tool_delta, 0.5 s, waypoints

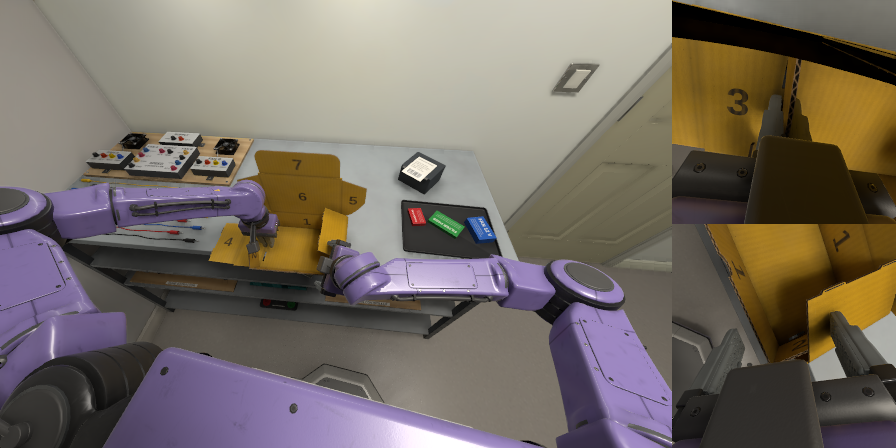R -23 536 280, -32 78 54, 30 -46 84, 94. L -208 610 396, 1 100 8, 100 0 -8, 8. Base. Head 13 53. Camera 1476, 0 80 61, 100 0 0

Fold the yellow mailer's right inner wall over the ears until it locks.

R501502504501500500501 L503507499500493484499 B500500500 E499499
